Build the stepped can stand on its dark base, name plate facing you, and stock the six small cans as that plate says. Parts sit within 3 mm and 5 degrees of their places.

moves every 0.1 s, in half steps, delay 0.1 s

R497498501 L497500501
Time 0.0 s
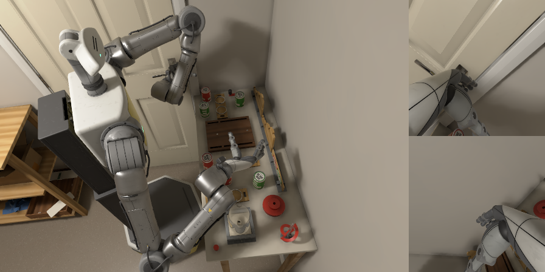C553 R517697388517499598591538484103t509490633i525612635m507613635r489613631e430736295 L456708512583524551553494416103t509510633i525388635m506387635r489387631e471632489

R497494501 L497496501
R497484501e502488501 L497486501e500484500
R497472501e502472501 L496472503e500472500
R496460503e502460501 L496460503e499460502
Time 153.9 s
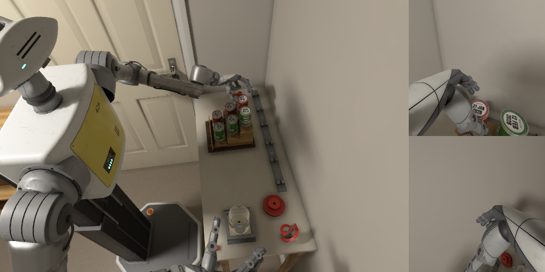C553 R501659290554499584578538450103t509490633i525612635m507613635r489613631e385698238 L521715465550577461426514434080t510499634i526403636m507403636r489455567e390685486

L456436530
L445442538t500498500
L439450540
L443458537e444434524
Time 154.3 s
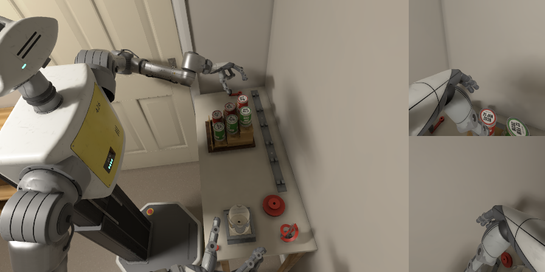C553 R501659290554499584578538450103t509490633i525612635m507613635r489613631e385698238 L513702471550577461426514434085t510500634i526399636m507399635r489456571e382673493

L452464533
L468474521
L485488510
hold
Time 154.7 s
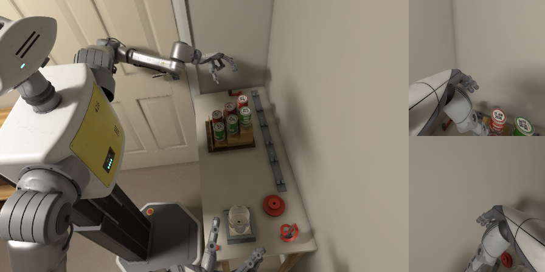C553 R501659290554499584578538450103t509490633i525612635m507613635r489613631e385698238 L503694478550577461426514434084t510500634i526399636m507399635r489456571e372662497

hold
hold
hold
L496498498
hold
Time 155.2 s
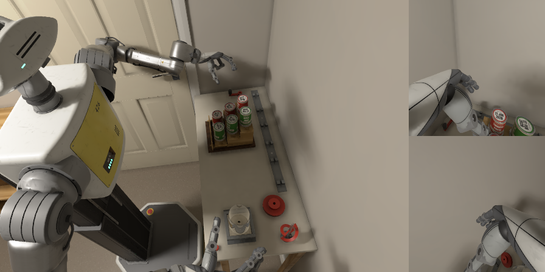C553 R501659290554499584578538450103t509490633i525612635m507613635r489613631e385698238 L503694478550577461426514434084t510500634i526399636m507399635r489456571e371661497

hold
hold
hold
hold
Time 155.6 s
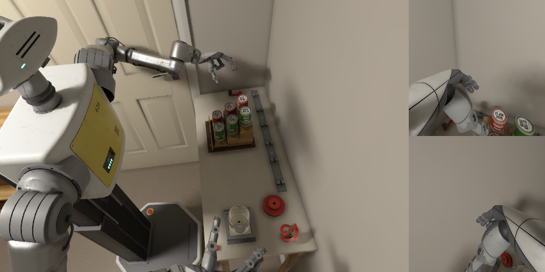C553 R501659290554499584578538450103t509490633i525612635m507613635r489613631e385698238 L503694478550577461426514434084t510500634i526399636m507399635r489456571e371661497

hold
hold
hold
hold
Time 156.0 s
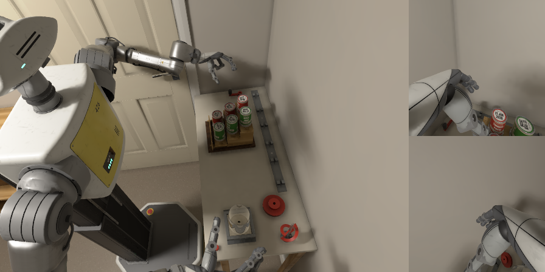C553 R501659290554499584578538450103t509490633i525612635m507613635r489613631e385698238 L503694478550577461426514434084t510500634i526399636m507399635r489456571e371661497

done
